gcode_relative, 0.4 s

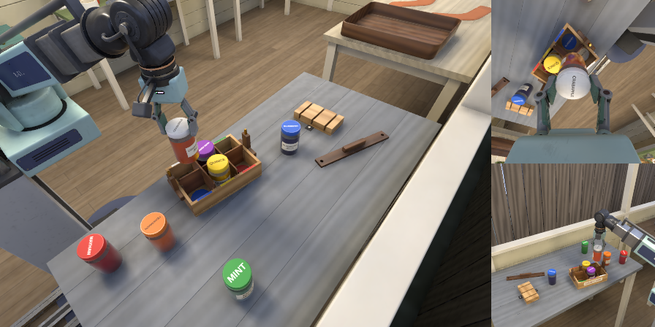R 225 -507 238, 0 0 -100, -55 83 0, 55. Base. Camera 10 -925 621, 46 46 -76, 66 -75 -6

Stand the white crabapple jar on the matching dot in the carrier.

G91 G1 X-1.8 Y24.2 Z-5.0 A0.0 B0.0 C0.0 S45.8
